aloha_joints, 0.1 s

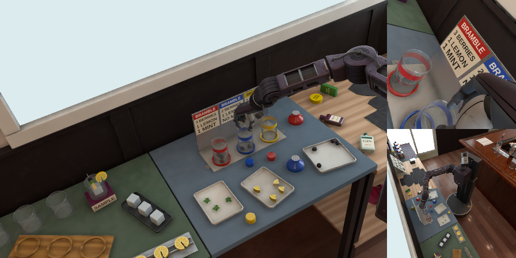R joints 91 26 -109 73 -109 43 -136, 644 -72 107, 0 0 -100, 96 28 0, 15, tips 13 20 105, 13 58 105, 5 37 62, -8 34 55, -18 33 50. Torso joints 552. Base. Camera -58 633 966, 63 -44 -64, -66 -74 -14
[1.595, 0.453, -1.898, 1.282, -1.909, 0.749, -2.370, 0.18, 0.013, 0.020, 0.105, 0.013, 0.058, 0.105, 0.005, 0.037, 0.062, -0.008, 0.034, 0.055, -0.018, 0.033, 0.050, 0.552, 0.000, 0.000, 0.000]

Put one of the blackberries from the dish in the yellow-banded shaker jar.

[1.643, 0.499, -1.889, 1.358, -1.893, 0.785, -2.371, 0.18, 0.013, 0.020, 0.105, 0.013, 0.058, 0.105, 0.005, 0.037, 0.062, -0.008, 0.034, 0.056, -0.018, 0.033, 0.049, 0.552, 0.000, 0.000, 0.000]
